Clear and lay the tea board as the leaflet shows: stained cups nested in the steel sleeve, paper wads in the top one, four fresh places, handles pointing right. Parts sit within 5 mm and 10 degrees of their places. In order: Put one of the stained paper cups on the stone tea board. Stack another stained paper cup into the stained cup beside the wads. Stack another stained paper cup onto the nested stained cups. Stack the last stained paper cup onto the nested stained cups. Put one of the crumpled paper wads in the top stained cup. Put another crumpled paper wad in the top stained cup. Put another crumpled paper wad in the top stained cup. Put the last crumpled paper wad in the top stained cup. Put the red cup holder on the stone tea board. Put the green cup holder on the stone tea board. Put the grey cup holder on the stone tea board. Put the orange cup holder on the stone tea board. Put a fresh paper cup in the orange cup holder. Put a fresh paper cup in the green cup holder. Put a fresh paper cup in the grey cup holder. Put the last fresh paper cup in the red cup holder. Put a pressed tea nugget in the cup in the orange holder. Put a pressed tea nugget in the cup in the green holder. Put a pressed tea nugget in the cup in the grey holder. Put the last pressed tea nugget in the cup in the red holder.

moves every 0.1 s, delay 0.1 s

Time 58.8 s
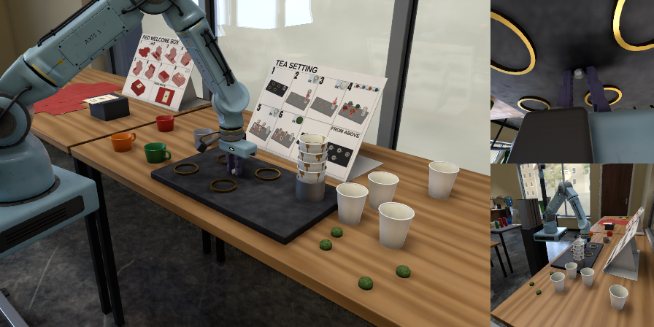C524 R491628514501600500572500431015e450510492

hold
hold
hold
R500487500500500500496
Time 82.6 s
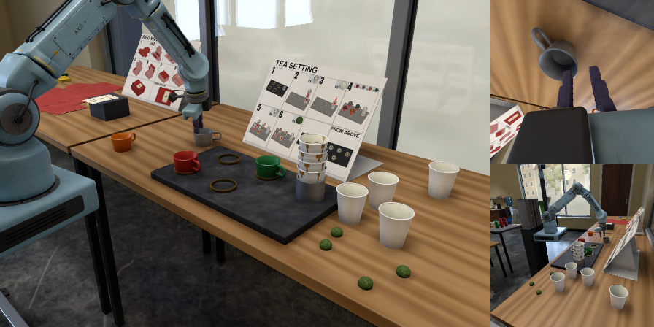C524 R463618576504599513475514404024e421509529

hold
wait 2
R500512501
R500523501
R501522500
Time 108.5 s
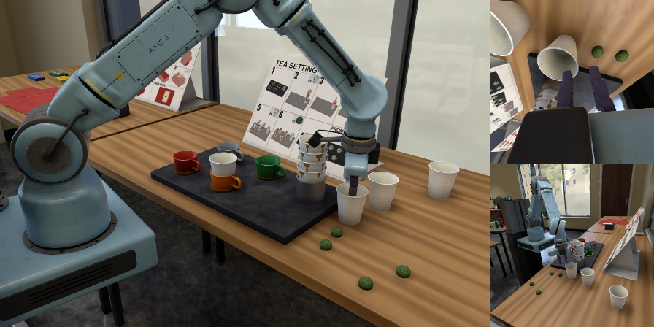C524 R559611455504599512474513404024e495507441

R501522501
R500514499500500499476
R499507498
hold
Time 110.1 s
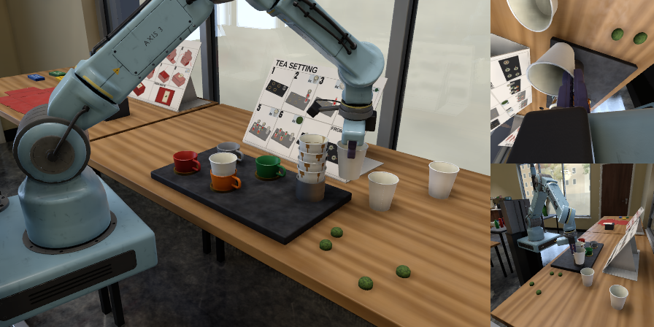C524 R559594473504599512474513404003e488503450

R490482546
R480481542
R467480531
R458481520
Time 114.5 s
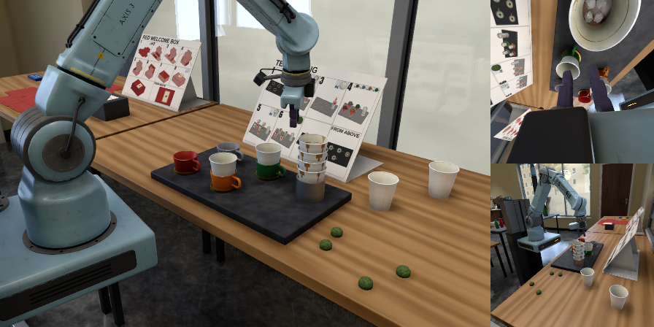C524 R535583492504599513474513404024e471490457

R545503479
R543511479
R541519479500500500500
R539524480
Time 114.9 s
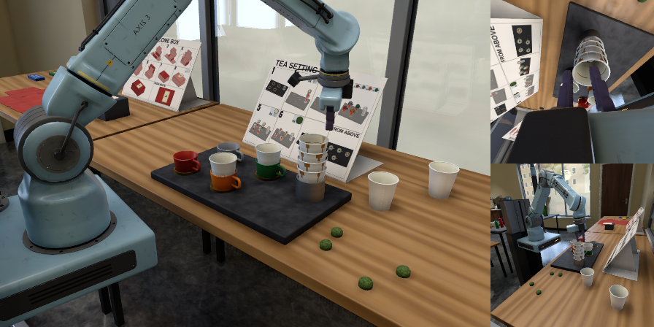C524 R554585483504599512474513404024e484500454

R538528481
R536530482
R533532484
R531534485
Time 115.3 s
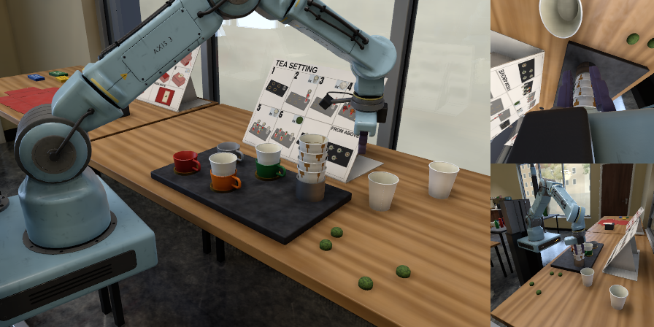C524 R571598474504599512474513404024e498515451

R524529489
R516521492
R508510497
R503504499
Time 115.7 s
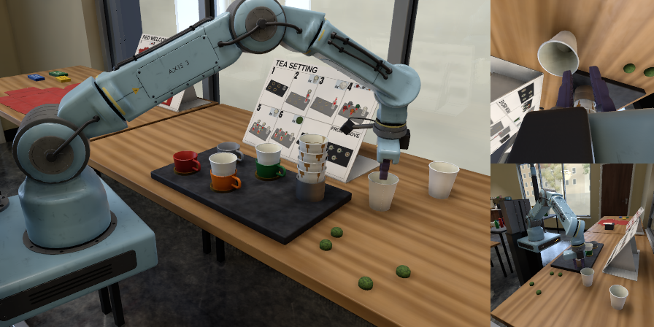C524 R580609470504599512474513404024e505526449

hold
hold
hold
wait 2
R500512501
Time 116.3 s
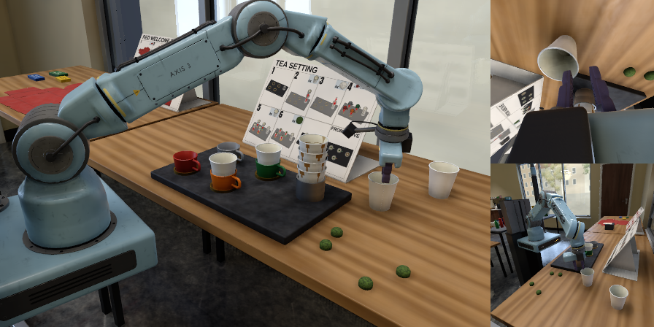C524 R580609470504599512474513404024e505526449

R500523501
R500522500
R500513499500500500476
R500506499
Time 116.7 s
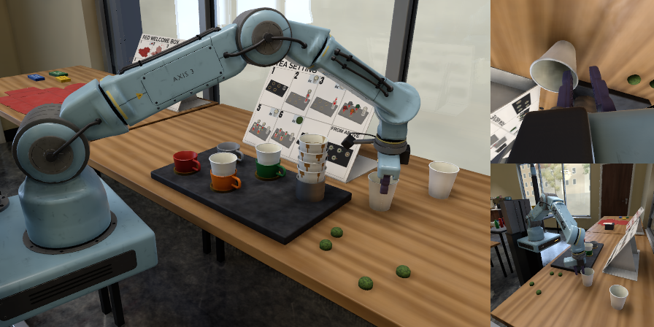C524 R580617470504599513474513404023e507530449

R500503499
hold
hold
R500501500
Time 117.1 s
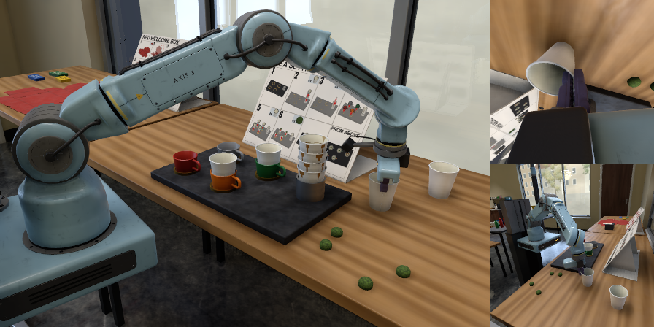C524 R580618469504599513474513404003e507531449

hold
hold
R500486500
R498471502
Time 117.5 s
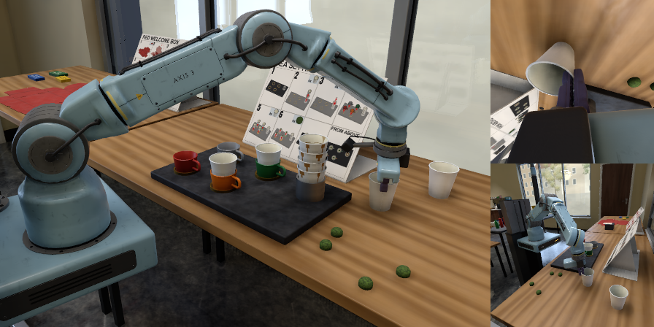C524 R580616469504599513474513404003e506529449

R490463512
R482466523
R475470532
R470476536
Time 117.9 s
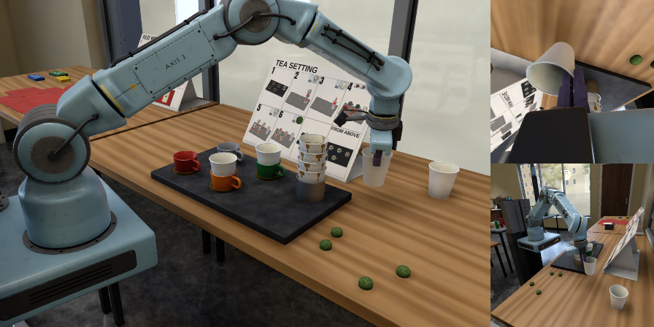C524 R573601478504599513474513404003e498518454

R469480538
R468482539
R467483537
R465484536
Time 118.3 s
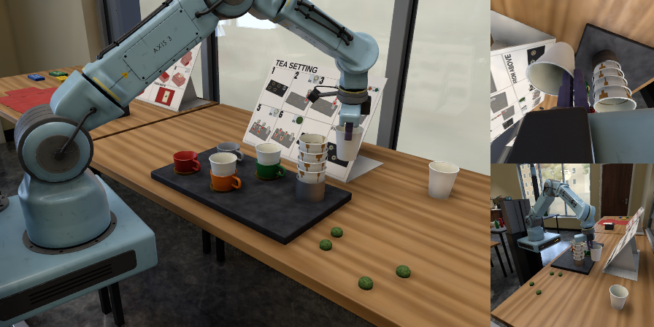C524 R559593495504599513474513404003e488508462

R462486535
R459489533
R456492529
R454495525
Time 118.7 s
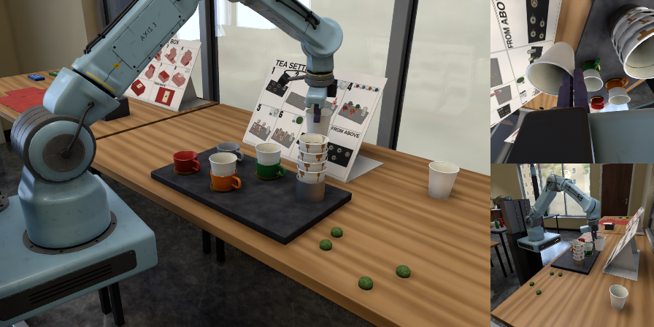C524 R541588510504599513474513404003e475500468

R452497523
R451499520
R450502516
R450504513
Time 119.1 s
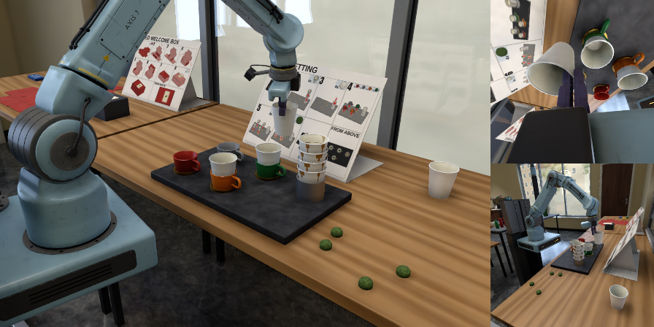C524 R519587519504599513474513404003e462493471

R449507513
R449509513
R451514514
R455518515
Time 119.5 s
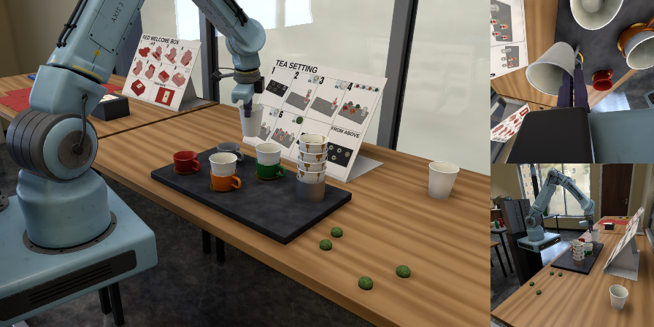C524 R497592525504599513474513404003e450489474

R466519513
R478517509
R489511505
hold
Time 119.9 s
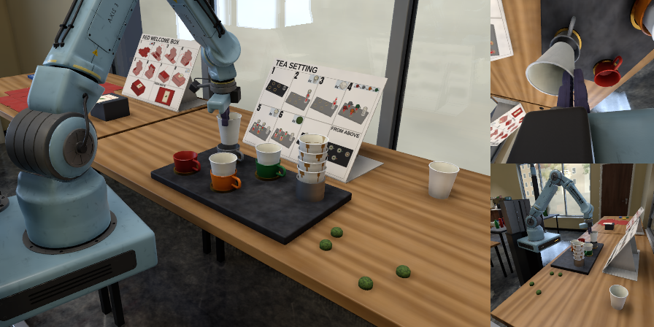C524 R486599529504599513474513404003e446491479

hold
hold
hold
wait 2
R500512500
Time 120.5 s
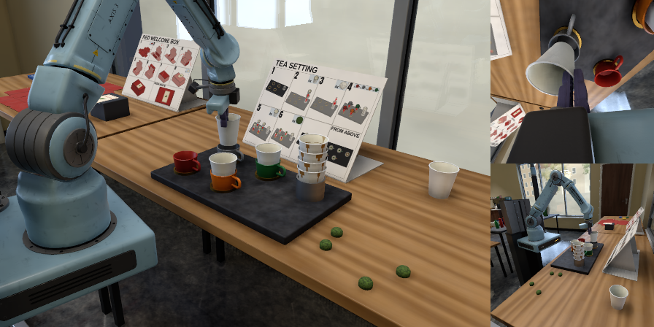C524 R486599529504599513474513404003e446491479

R500524500
R501527500
R500522499
R500515499
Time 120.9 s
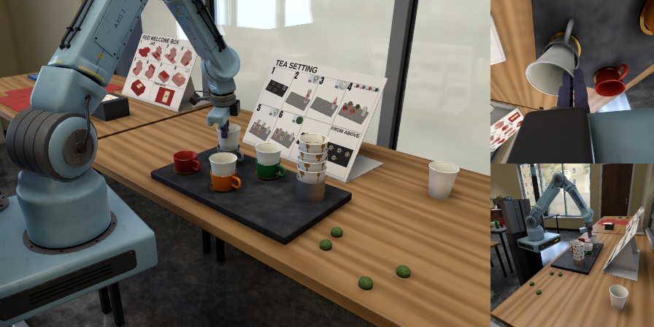C524 R486609529504599513474513404003e450496483

R500509500
R500504500
R500501500
hold
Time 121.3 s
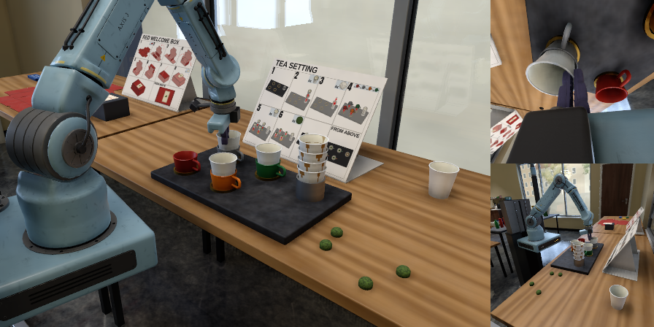C524 R486611529504599513474513404003e451497484

hold
R500500500500500499510
R500500500500500500507
R499500500500500500500
R500500500
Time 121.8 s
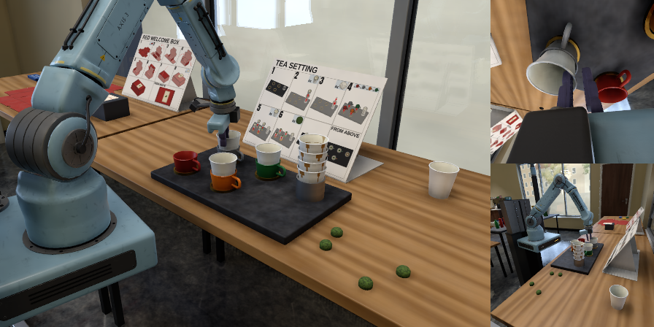C524 R486611529504599513474514404013e451497484

hold
hold
R501486500
R505472499501501500500
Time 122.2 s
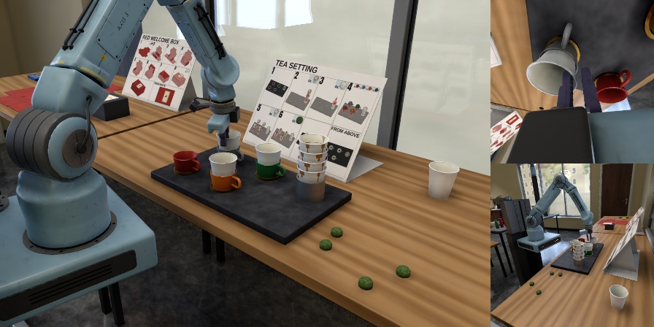C524 R486609529504599513475513404013e450496483

R522471493503506499500
R541478488505510499527
R550482486506512498500
R550484485506512498500
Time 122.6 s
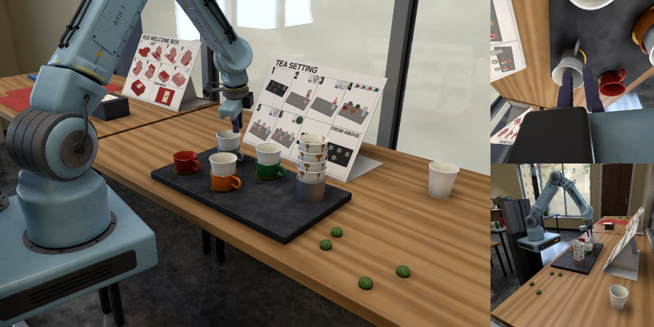C524 R501598524508598519463520409025e454491475

R551485486506512497500
R551486485506513497500
R552487484505513496500
R552489484505513496500
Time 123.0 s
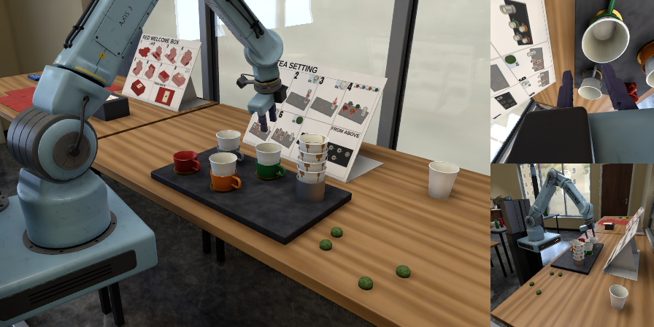C524 R524592518517595524447530420040e462492470

R552491485506513496500
R552494484506513496500
R553497484505513495500
R554500484504513495500
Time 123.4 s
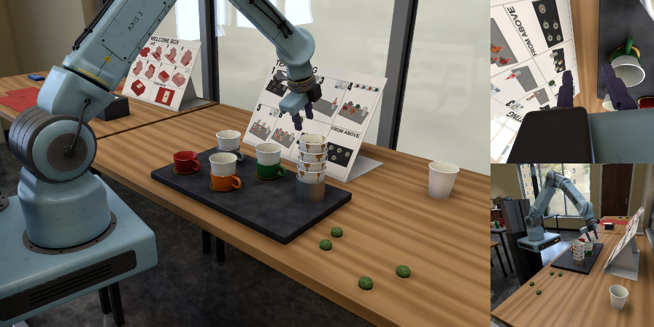C524 R548589510528592528435539435040e472497467

R552503484504512495500
R553505483505513494500
R552508483504513494500
R551511484504513494500
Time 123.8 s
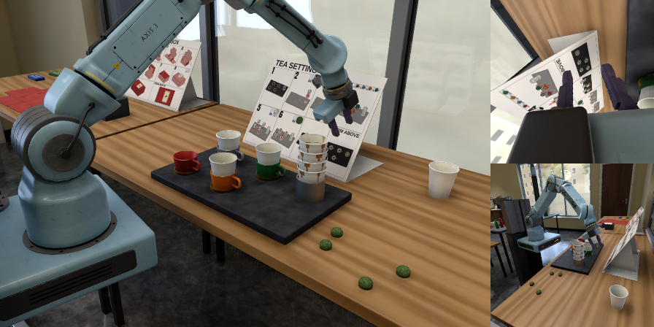C524 R571591503540588527427548452040e483506467

R552513485503512494500
R551513484503512494500
R550515484503512494500
R550517484502511494500
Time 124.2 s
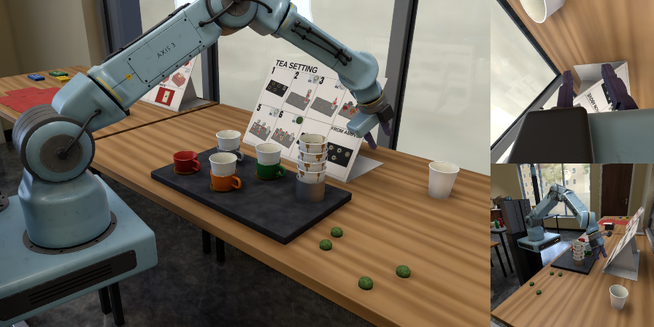C524 R593597496552582522424557468040e494522467

R550522484502510494500
R545525486502509495500
R534523489501506497500
R523520494500502498500
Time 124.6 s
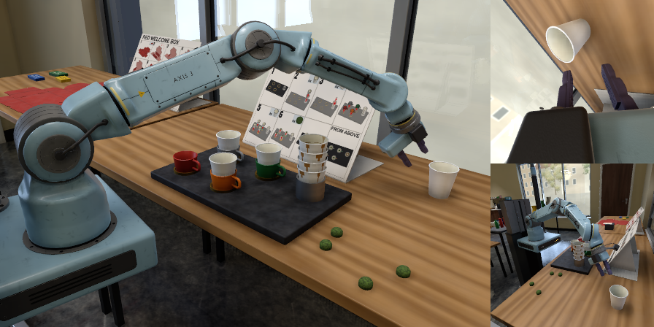C524 R612607489559579517424562479040e505544465

R512511497
R503504500
hold
R500500500
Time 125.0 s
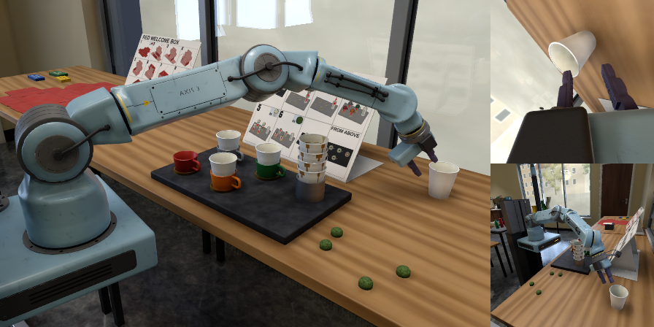C524 R615610489560578516425563479040e507550464

hold
hold
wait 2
R508511502501500497500
R515521504502501494500
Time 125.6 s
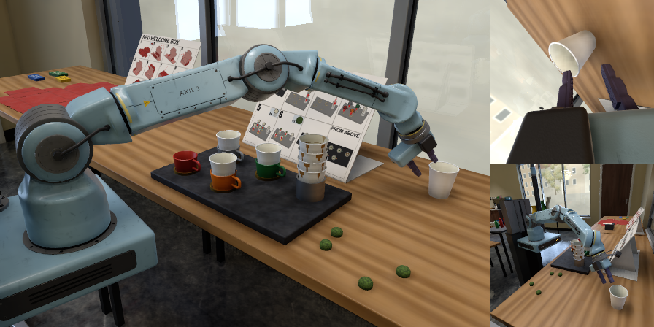C524 R616610489561577517425563479040e508552463

R513523503501501495500
R507513503501500496481
R504506501
R502503500500500499473
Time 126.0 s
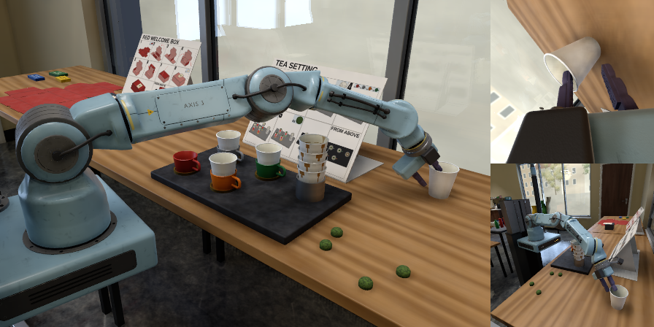C524 R621617490566573518430569481037e510562462

R501500500
R501500501500500500480
hold
R499501499
